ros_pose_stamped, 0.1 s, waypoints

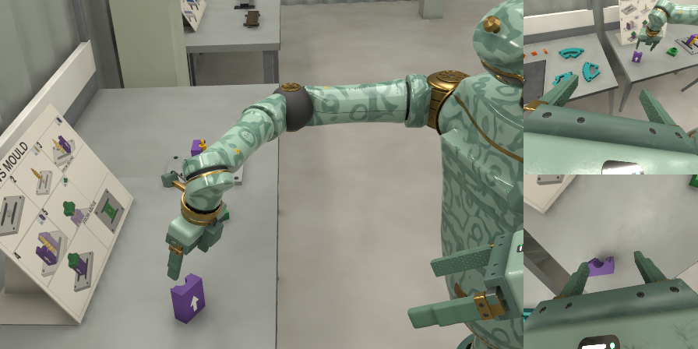R 639 -159 965, 22 -22 -95, -73 -69 -1, 81. L 403 268 1191, 71 -49 -50, -65 -74 -20, 110. Base. Camera 704 713 1664, -20 -83 -52, -96 26 -5
right_pose: {position: {x: 0.6386, y: -0.1594, z: 0.9649}, orientation: {x: 0.907, y: -0.391, z: 0.145, w: 0.059}}
right_gripper: {position: 0.0805}
left_pose: {position: {x: 0.4029, y: 0.2676, z: 1.1914}, orientation: {x: 0.791, y: -0.351, z: 0.492, w: 0.094}}
left_gripper: {position: 0.1100}
base: {forward: 0.0000, left: 0.0000, turn_left: 0.000}

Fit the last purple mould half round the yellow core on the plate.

right_pose: {position: {x: 0.6400, y: -0.1162, z: 0.9589}, orientation: {x: 0.899, y: -0.411, z: 0.137, w: 0.059}}
left_pose: {position: {x: 0.4025, y: 0.2674, z: 1.1914}, orientation: {x: 0.791, y: -0.351, z: 0.492, w: 0.095}}
base: {forward: 0.0001, left: 0.0004, turn_left: 0.000}
